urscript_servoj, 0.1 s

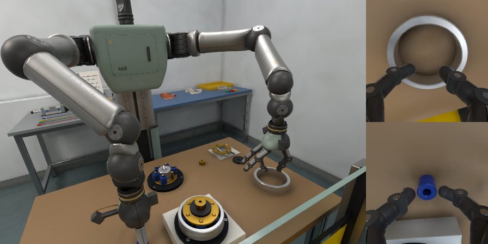R joints 90 11 -128 69 -54 13 -32, 604 -119 37, 0 1 -100, -100 -5 0, 29, tips 0 -24 145, 23 98 133, 0 22 146, -23 98 133. L joints 95 49 -125 84 -58 6 10, 554 384 68, 1 -1 -100, 44 90 0, 29, tips 0 24 145, 23 -102 129, 0 -23 147, -23 -102 129. Torso joints 854. Base. Camera 981 -124 494, -87 33 -36, 38 92 -6
servoj([1.5754, 0.1996, -2.2342, 1.1970, -0.9368, 0.2333, -0.5527]) # right
rq_move(196) # right
set_thumb([0.000, -0.024, 0.145]) # right
set_index([0.023, 0.098, 0.133]) # right
set_middle([0.000, 0.022, 0.146]) # right
set_ring([-0.023, 0.098, 0.133]) # right
servoj([1.6542, 0.8540, -2.1825, 1.4673, -1.0131, 0.1030, 0.1711]) # left
rq_move(196) # left
set_thumb([0.000, 0.024, 0.145]) # left
set_index([0.023, -0.102, 0.129]) # left
set_middle([0.000, -0.023, 0.147]) # left
set_ring([-0.023, -0.102, 0.129]) # left
set_torso([0.854])
set_base([0.000, 0.000, 0.0000])

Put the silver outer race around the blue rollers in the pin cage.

servoj([1.5673, 0.1969, -2.2365, 1.1892, -0.9313, 0.2305, -0.5553]) # right
rq_move(243) # right
set_thumb([0.000, -0.016, 0.145]) # right
set_index([0.023, 0.102, 0.129]) # right
set_middle([0.000, 0.013, 0.145]) # right
set_ring([-0.023, 0.102, 0.129]) # right
set_base([0.000, 0.000, 0.0002])
